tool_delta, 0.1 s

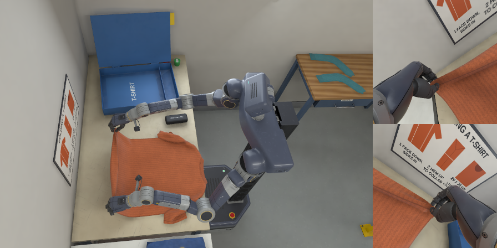R -269 1496 883, -25 97 -3, -96 -26 -11, 1, tips 18 44 122, 21 61 126, 3 59 126, -12 53 122, -28 55 109. L -218 1496 435, -25 97 -3, 96 26 10, 0, tips 16 -45 122, 20 -61 125, 4 -59 125, -12 -54 122, -28 -56 110. Base. Camera 2462, 8 84 53, 100 -10 0

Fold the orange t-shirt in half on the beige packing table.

R500494518500500500499t502523488i499481492m501491496r500500500l500500500 L500505519500500500501t502480489i500518493m501509496r500500500l500500500 B500500500
